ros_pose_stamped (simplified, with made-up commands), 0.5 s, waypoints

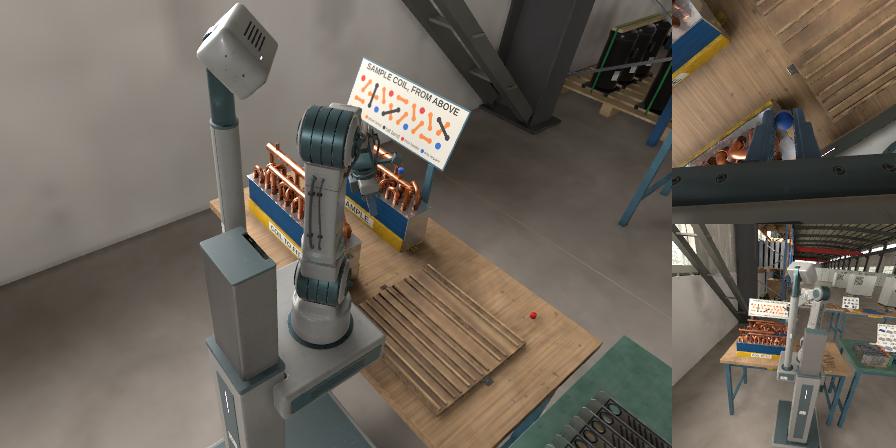R 328 137 288, 22 -14 -97, -50 -87 1, 17. Base. Camera -426 -605 1097, 50 59 -64, 79 -61 6
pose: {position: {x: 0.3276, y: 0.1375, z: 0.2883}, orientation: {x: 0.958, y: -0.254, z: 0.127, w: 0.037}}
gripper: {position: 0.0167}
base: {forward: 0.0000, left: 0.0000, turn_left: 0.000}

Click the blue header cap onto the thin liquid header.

pose: {position: {x: 0.2635, y: 0.2313, z: 0.3261}, orientation: {x: 0.959, y: -0.250, z: 0.127, w: 0.037}}
gripper: {position: 0.0002}
base: {forward: 0.0001, left: 0.0000, turn_left: 0.000}
